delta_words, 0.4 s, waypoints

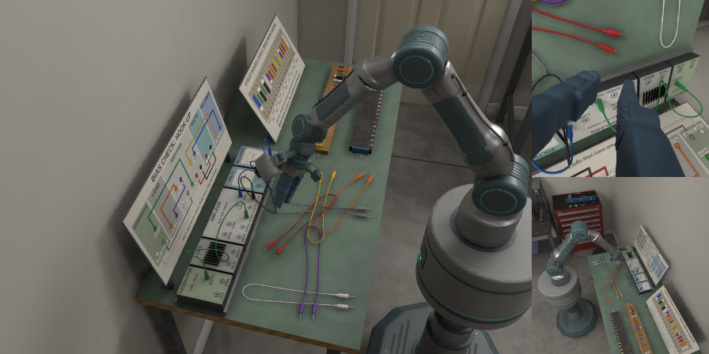R -22 1161 978, -38 88 -30, -55 -47 -69, 24. Base. Camera 1328, -4 73 68, 100 5 0

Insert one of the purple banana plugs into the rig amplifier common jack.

R right 22 down 20 near 97 tipnear 22 cw 10 tipright 10
